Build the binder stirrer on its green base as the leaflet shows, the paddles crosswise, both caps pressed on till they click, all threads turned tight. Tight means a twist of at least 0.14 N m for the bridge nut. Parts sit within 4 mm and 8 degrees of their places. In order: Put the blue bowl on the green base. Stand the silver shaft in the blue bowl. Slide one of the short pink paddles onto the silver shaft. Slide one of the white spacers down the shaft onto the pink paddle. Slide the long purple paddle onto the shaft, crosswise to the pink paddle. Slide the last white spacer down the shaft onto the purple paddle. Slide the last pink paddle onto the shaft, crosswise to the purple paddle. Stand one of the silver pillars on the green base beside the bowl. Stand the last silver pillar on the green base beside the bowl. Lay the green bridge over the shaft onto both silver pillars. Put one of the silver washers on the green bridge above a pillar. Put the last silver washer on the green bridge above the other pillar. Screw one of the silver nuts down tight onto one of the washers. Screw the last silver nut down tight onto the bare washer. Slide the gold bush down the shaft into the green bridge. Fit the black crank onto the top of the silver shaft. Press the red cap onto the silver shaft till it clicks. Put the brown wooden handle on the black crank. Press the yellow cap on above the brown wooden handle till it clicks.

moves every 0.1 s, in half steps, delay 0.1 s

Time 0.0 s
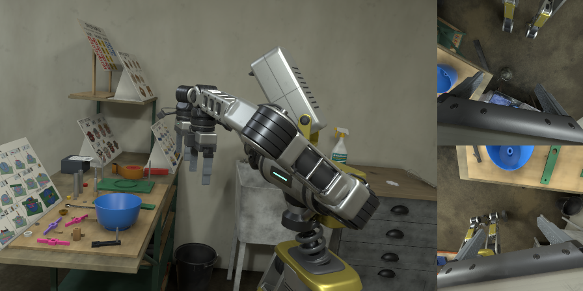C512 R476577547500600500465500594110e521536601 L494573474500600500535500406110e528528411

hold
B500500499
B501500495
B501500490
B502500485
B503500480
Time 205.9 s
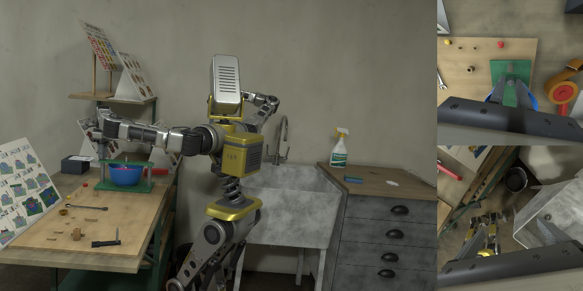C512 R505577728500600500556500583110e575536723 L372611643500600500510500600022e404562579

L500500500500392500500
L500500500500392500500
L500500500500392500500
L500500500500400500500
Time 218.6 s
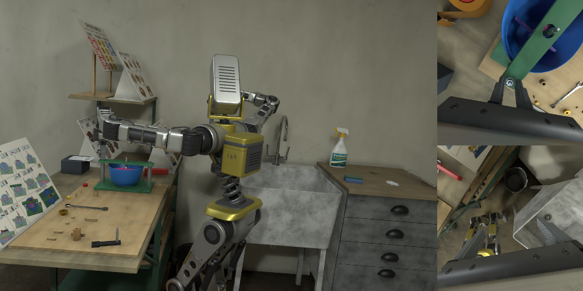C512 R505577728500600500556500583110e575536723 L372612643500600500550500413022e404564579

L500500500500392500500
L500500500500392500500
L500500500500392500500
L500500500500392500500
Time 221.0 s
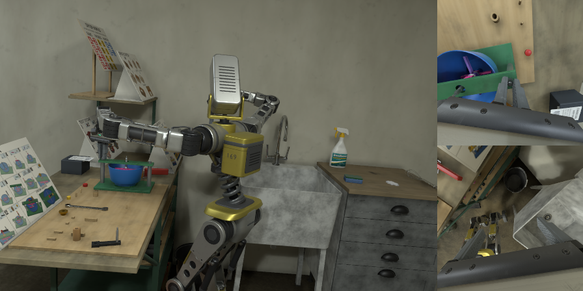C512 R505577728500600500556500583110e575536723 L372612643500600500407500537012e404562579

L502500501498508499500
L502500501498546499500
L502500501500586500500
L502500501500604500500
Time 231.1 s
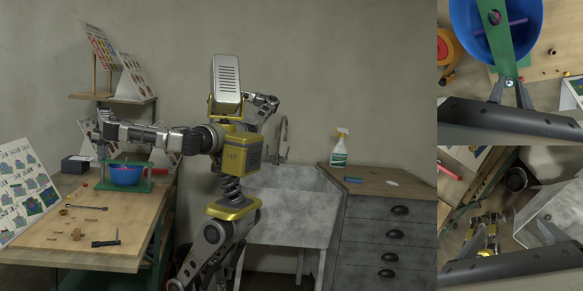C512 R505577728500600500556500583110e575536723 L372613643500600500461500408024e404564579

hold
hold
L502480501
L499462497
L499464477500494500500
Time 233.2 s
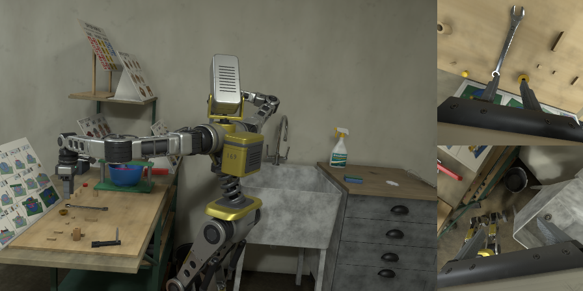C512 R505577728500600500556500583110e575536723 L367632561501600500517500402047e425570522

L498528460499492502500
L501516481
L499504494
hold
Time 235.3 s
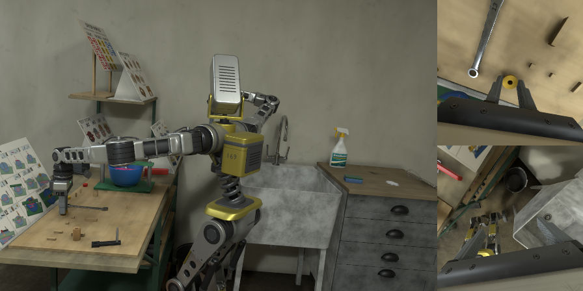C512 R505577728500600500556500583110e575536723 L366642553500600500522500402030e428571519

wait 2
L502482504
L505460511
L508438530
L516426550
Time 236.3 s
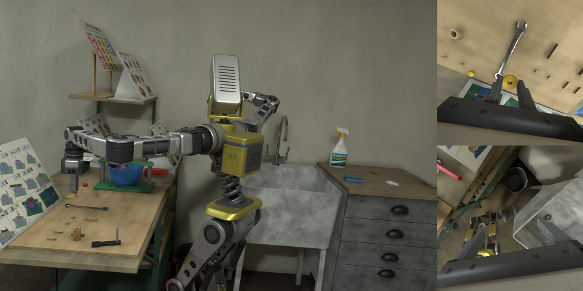C512 R505577728500600500556500583110e575536723 L372623569499600500522500402030e426570521

L535450601
L537456605
L537460605
L537464605
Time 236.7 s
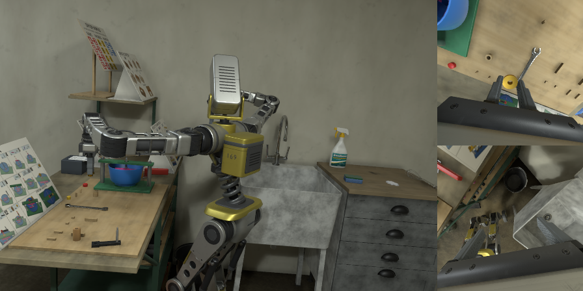C512 R505577728500600500556500583110e575536723 L379612590500600500522500402030e418567530

L537468608e461480570
L539470609
L537472608
L537476608
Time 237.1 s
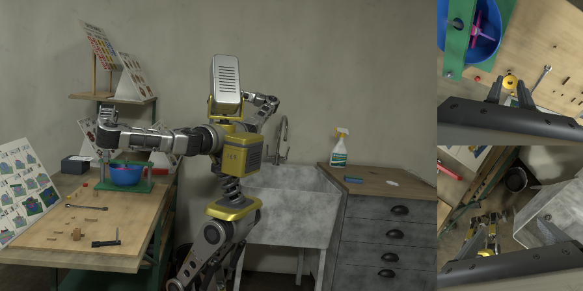C512 R505577728500600500556500583110e575536723 L388605613500600500522500402030e410563546

L536480603
L533486593
L525496570
L515502545
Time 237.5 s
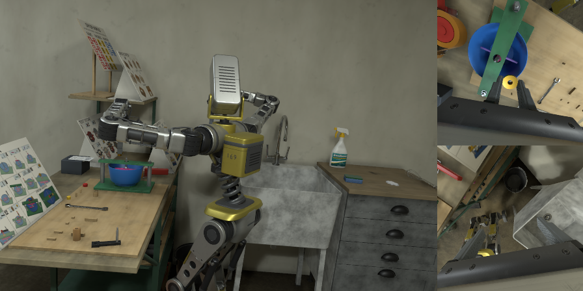C512 R505577728500600500556500583110e575536723 L396600635500600499522499402030e405560565

L507504522
hold
hold
hold
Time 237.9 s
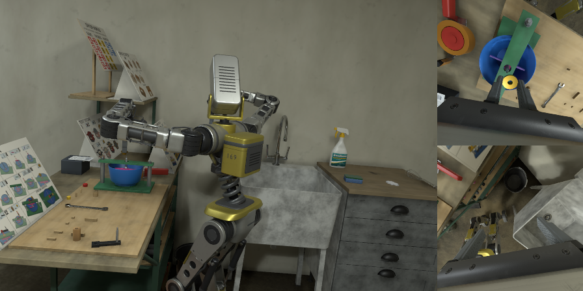C512 R505577728500600500556500583110e575536723 L398601641500600500522500402030e405560571

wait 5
L504502508
L510504514
L511508515e500494510
L508510510
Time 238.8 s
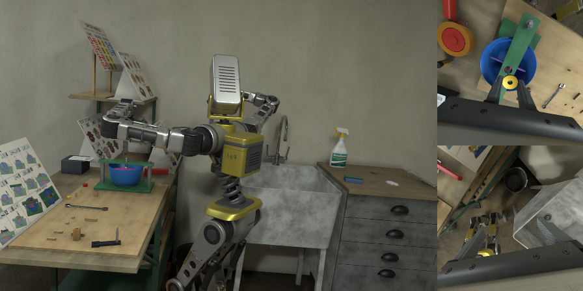C512 R505577728500600500556500583110e575536723 L399601643500600500522500402030e404560572

L504506505
hold
hold
L500512500
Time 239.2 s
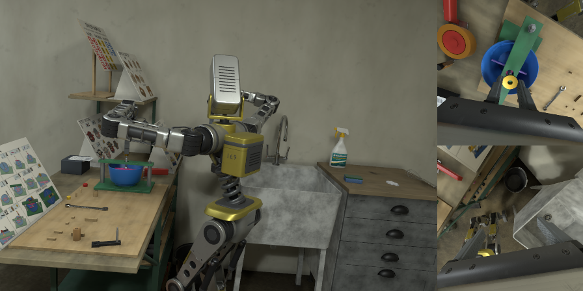C512 R505577728500600500556500583110e575536723 L400603644500600500522500402030e405560573

L500524500
L500530500
L502528501
L500518500
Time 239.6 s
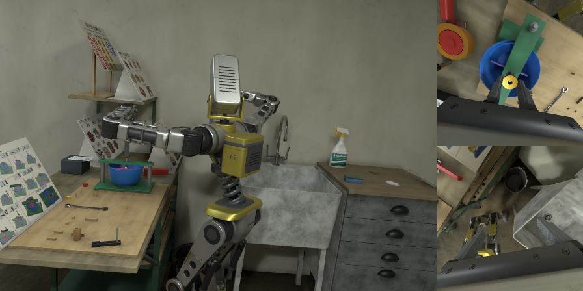C512 R505577728500600500556500583110e575536723 L400607644500600500522500402030e404561573

L500506500
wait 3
L499500502
hold
hold
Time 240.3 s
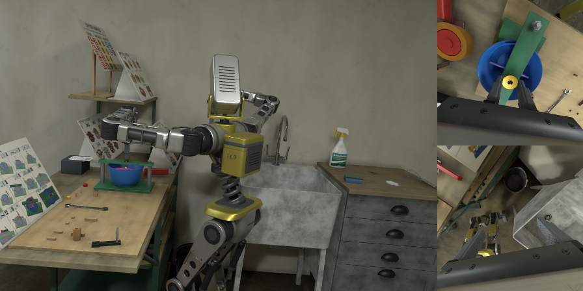C512 R505577728500600500556500583110e575536723 L400609645500600500522500402030e404563573

hold
L500508500
L500516500
L501518498
L500514500
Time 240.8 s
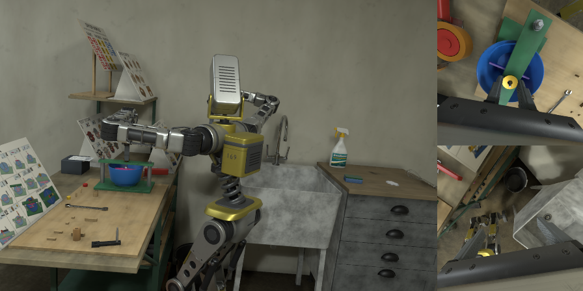C512 R505577728500600500556500583110e575536723 L400611645500600500522500402030e404563573

hold
L500502500
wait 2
L500502500500500500512
hold
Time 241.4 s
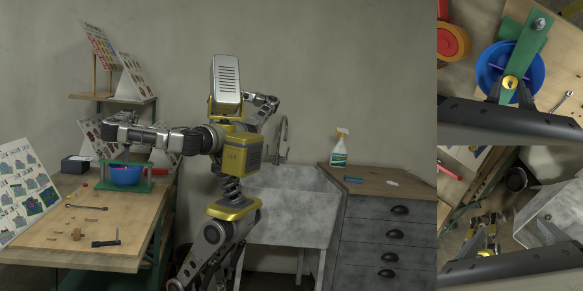C512 R505577728500600500556500583110e575536723 L400613645500600500522500402030e404564573

hold
hold
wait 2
L500478500
L501456498500498500500
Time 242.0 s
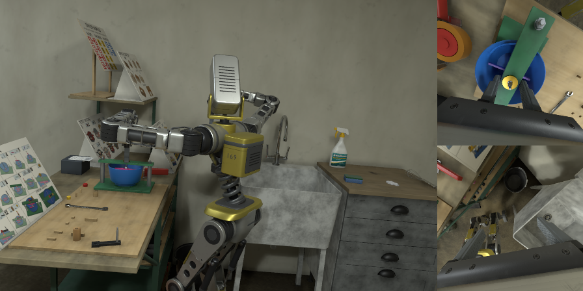C512 R505577728500600500556500583110e575536723 L400613644500600500522500402042e404564573

L503446485500490500500
L504450466500478500500
L505464436500458500500
L511482410500442500500
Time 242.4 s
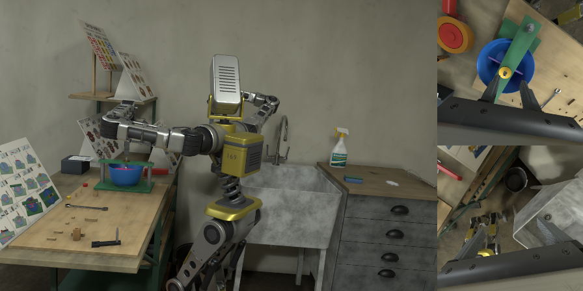C512 R505577728500600500556500583110e575536723 L401602640500600500534500406042e405560570

L511496399501434498500
L512502394501432498500
L512508394498432499500
L512512394498432499500
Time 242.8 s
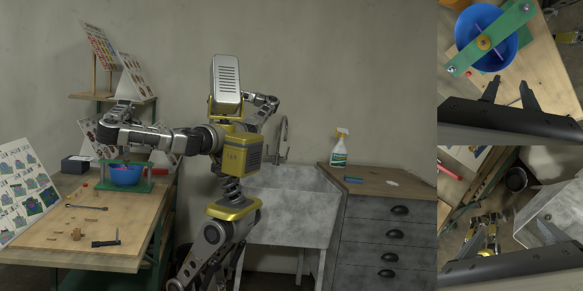C512 R505577728500600500556500583110e575536723 L403601617500600501574501433042e408561549

L512514394498430499500
L513514393498430499500
L515516394500432500500
L514518395500432500500
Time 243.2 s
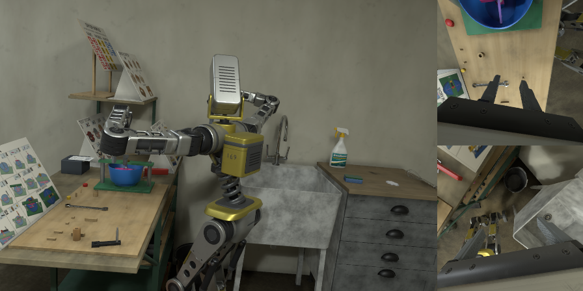C512 R505577728500600500556500583110e575536723 L405604594500600501598500479042e420565528

L512518394498430499500
L510520393498430499497
Re500500500 L512520394500432500500e597524440
L514520395500432500500
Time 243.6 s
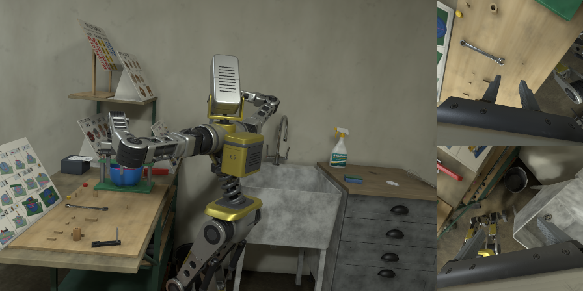C512 R505577728500600500556500583110e575536723 L408608571500600500595500530039e439569511

L511522396500432500500
L512524394498432499500
L512524394498432499500e596498476
L512524394498432499500
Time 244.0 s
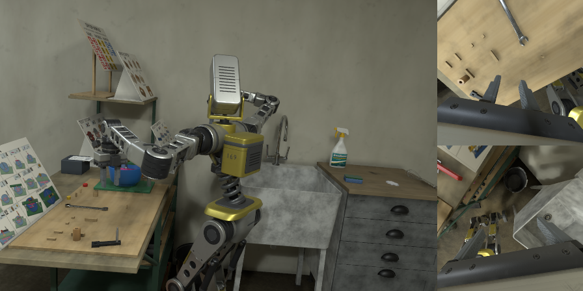C512 R505577728500600500556500583110e575536723 L410613549500600501568500573039e460573502

L512524394498432499500
L512526394500432500500
L512528394499432502500e559506502
L512530394499432502500e551512504
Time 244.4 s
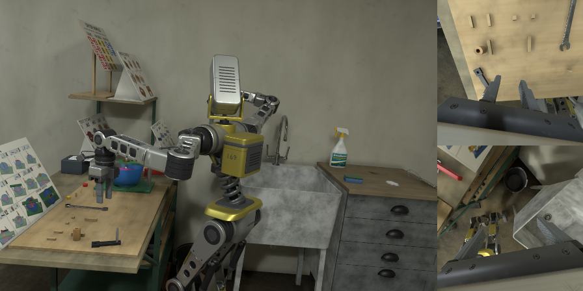C512 R505577728500600500556500583110e575536723 L413618526500600501523499597039e478572499

L510530400500434500500
L512530409498440499500
L509526431497456501500
L505520455497472501500
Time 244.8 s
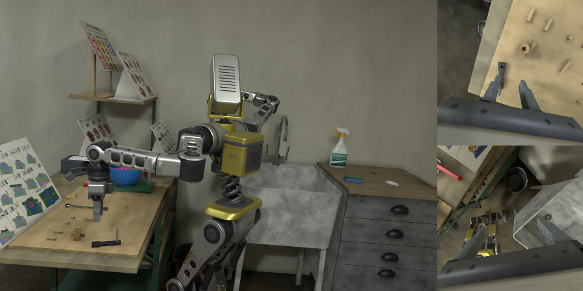C512 R505577728500600500556500583110e575536723 L415625505500600500476500597039e487573500

L502512480500486500500
hold
L500500500
hold
hold
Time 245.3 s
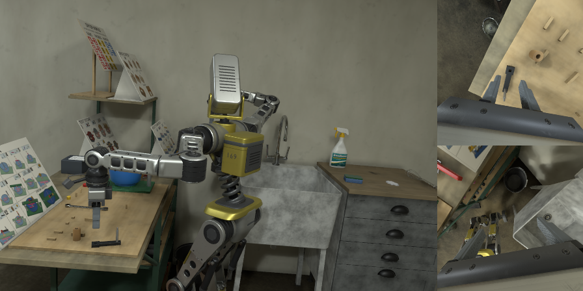C512 R505577728500600500556500583110e575536723 L415627501500600500468500595039e488573500

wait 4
L498520499e497514501
L497542501
L497562501
L500570500
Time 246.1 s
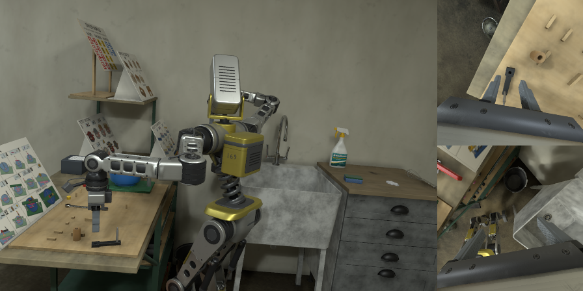C512 R505577728500600500556500583110e575536723 L415631501500600500468500595039e487575500

L500560500
L500542500e494514501
L501520498
L501506498
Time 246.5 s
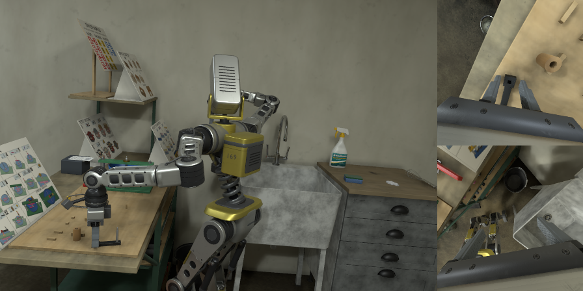C512 R505577728500600500556500583110e575536723 L415644501500600500468500595039e486577500

hold
L500500500500500500461
hold
hold
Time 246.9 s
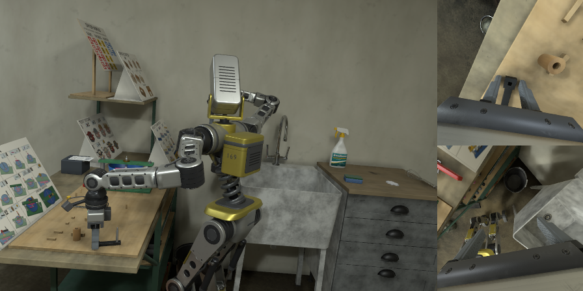C512 R505577728500600500556500583110e575536723 L415645501500600500468500595024e486578500

hold
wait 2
L500480507
L498458518
L497442544500502500500
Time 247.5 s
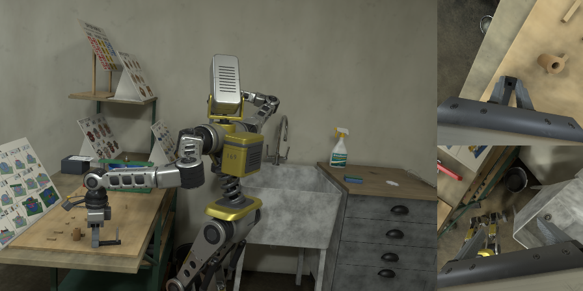C512 R505577728500600500556500583110e575536723 L415643501500600500468500595023e487577500

L493434570500504500500e487492498
L490436592501506498500e478496497
L491442605501506498500e463494497
L491450612501506498500e448494498
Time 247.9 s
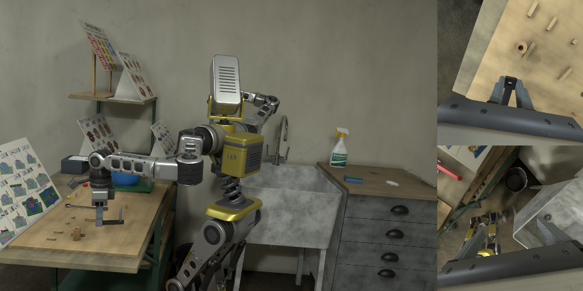C512 R505577728500600500556500583110e575536723 L414630515499600500470500595023e485575500

L489458614500506500500e434498501
L487462617500506500500
L489464619501508498500
L489466619501508498500
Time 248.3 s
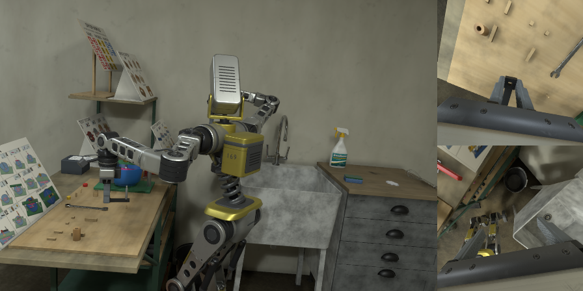C512 R505577728500600500556500583110e575536723 L412620540499600499474501597023e471574500

L489470619500506500500
L488472620502506501500
L489472621503508499500
L488474620501508498500
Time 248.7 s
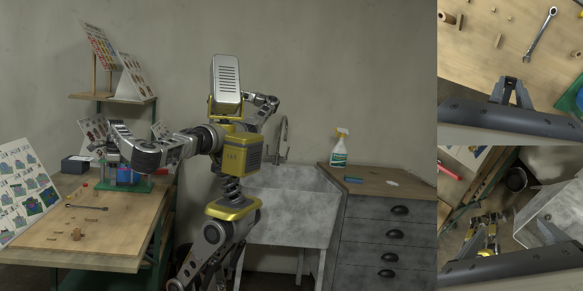C512 R505577728500600500556500583110e575536723 L410613565499600499480501598023e448570506

L488476620500506500500
L489478621502506501500
L489480621502506501500e412476597
L488482623501508498500e421472604
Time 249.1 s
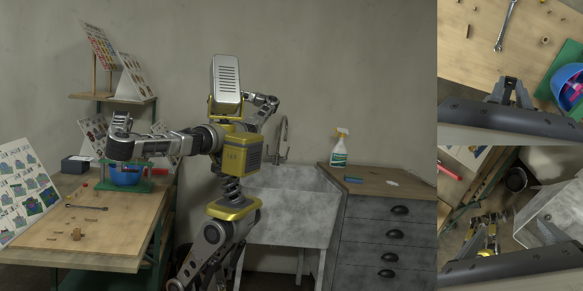C512 R505577728500600500556500583110e575536723 L407608592500600499485501599023e424566523

L487482622500508500500
L488484623502506501500
L489486621502506501500
L488490616502508501500
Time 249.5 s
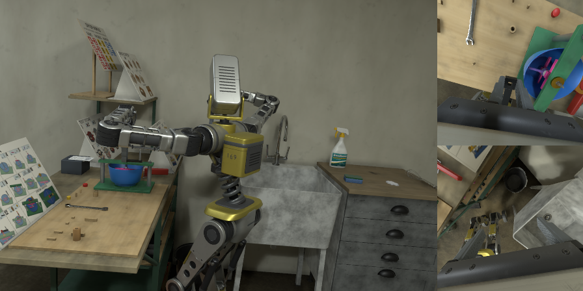C512 R505577728500600500556500583110e575536723 L405604618500600499490501599023e409561547

L489494604502508501500
L492500579
L494504552
L496504524502502501500
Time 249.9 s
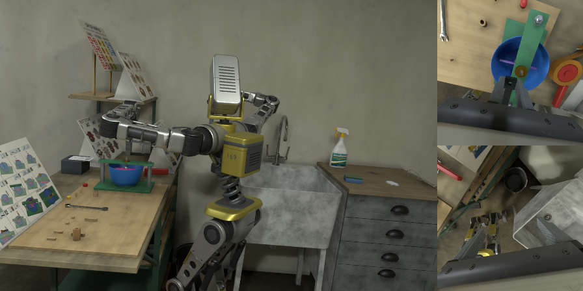C512 R505577728500600500556500583110e575536723 L404603640500600499494501600023e405559569

hold
hold
L500500500
hold
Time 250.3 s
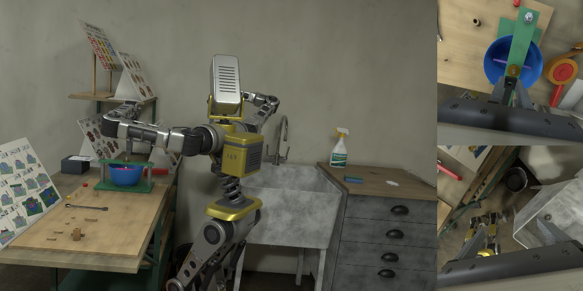C512 R505577728500600500556500583110e575536723 L403603643499600500495500600023e405559572

hold
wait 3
L491502503
L482504505
L482508505
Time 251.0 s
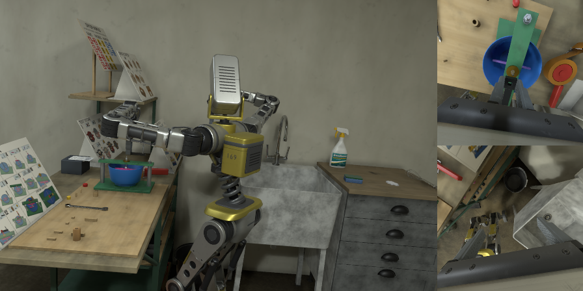C512 R505577728500600500556500583110e575536723 L402604644499600500495500600023e405559572

L488510504
L493508503
hold
hold
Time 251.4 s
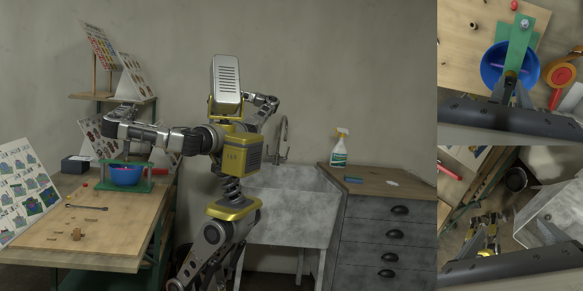C512 R505577728500600500556500583110e575536723 L400605644500600500495500600023e404560573

hold
L500508500
L500518500
L500522500
L502520501
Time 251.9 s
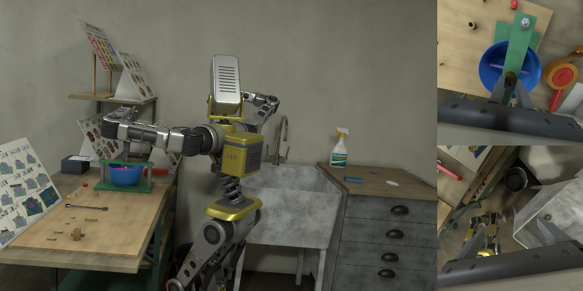C512 R505577728500600500556500583110e575536723 L400608644499600500495500600023e404561573

hold
L500504500
hold
hold
L500506500
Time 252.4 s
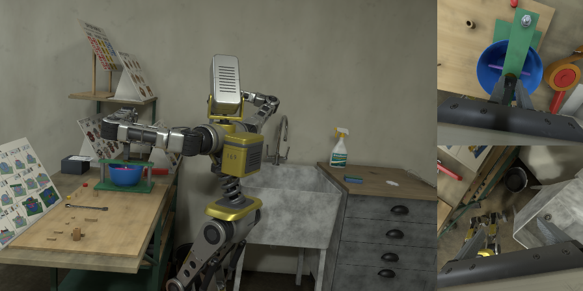C512 R505577728500600500556500583110e575536723 L400610645499600500495500600023e404562573

L500510500
L500508500
hold
hold
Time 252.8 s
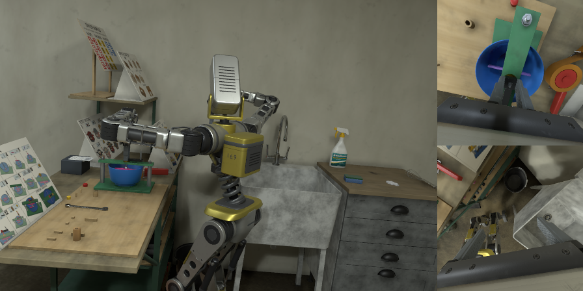C512 R505577728500600500556500583110e575536723 L400611645499600500495500600023e404563573

L500500500500500500511
hold
hold
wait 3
L500480500
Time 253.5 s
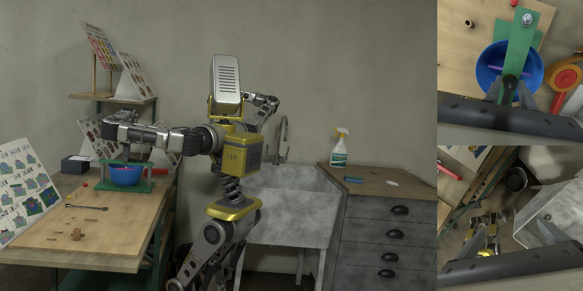C512 R505577728500600500556500583110e575536723 L400611645499600500495500600034e404563573

L497462498
L483454496
L464458492
L433470485
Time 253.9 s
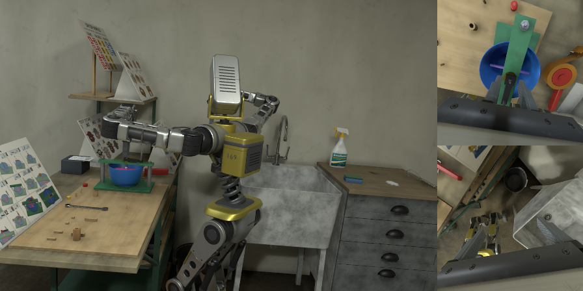C512 R505577728500600500556500583110e575536723 L398605644499600500495500600034e404560573

L405486479
L393506475
L392524474500500500503
L395546476500500500500
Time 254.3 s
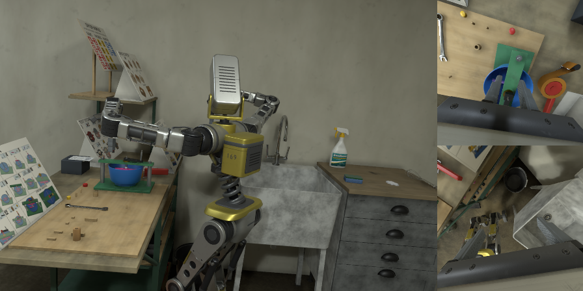C512 R505577728500600500556500583110e575536723 L380601640500600500495500600034e405559574

L404564478
L423586481
L443600488
L466606493
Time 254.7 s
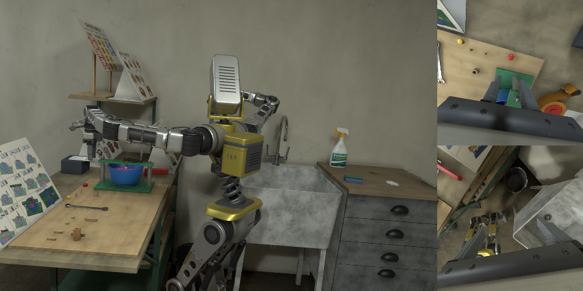C512 R505577728500600500556500583110e575536723 L360614636501600500495500600037e404565579

L482600498
L493578500
L497552501
L500526500
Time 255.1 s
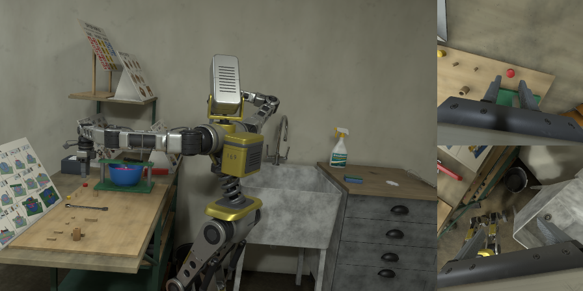C512 R505577728500600500556500583110e575536723 L355634635501600500495500600037e405574583

L500510500
hold
hold
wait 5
L500514500
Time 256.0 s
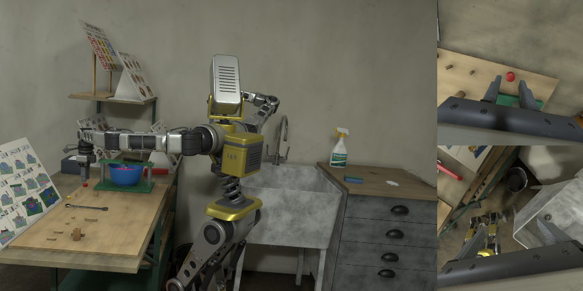C512 R505577728500600500556500583110e575536723 L355638635500600500495500600037e405576583

L500530500
L502534501
L500528500
L500516500
